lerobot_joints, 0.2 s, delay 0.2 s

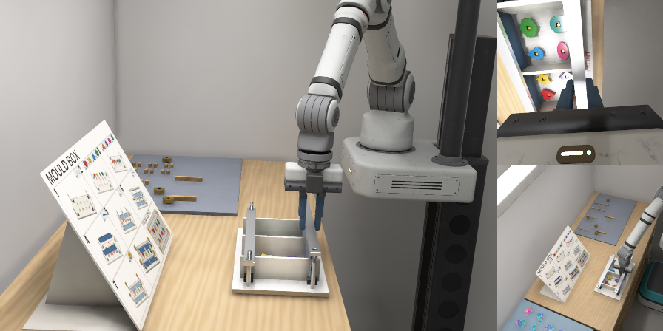R joints -65 44 91 0 44 -25, 313 537 96, 0 0 -100, -100 0 0, 19. Torso joints 586. Base. Camera 431 1721 537, 1 -96 -27, -100 -2 4
{"j1.pos": -64.8, "j2.pos": 44.2, "j3.pos": 91.3, "j4.pos": -0.1, "j5.pos": 44.4, "j6.pos": -25.0, "grip.pos": 18, "t1.pos": 586.1, "forward.pos": 0.0, "left.pos": 0.0, "turn_left.pos": 0.0}

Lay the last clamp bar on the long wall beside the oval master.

{"j1.pos": -64.8, "j2.pos": 44.6, "j3.pos": 91.3, "j4.pos": -0.1, "j5.pos": 44.0, "j6.pos": -25.0, "grip.pos": 0, "t1.pos": 586.2, "forward.pos": 0.2, "left.pos": 0.0, "turn_left.pos": 0.0}
